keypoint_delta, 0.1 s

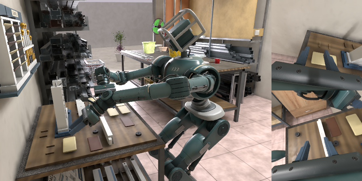R -156 382 955, 21 74 -64, -96 2 -29, 45. L -288 407 767, -78 56 -27, -33 0 95, 45. Base. Camera 532, -1 30 95, 100 3 0

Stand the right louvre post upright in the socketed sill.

R476531506499506507500503503 L500500500500500500500500500 B500500500
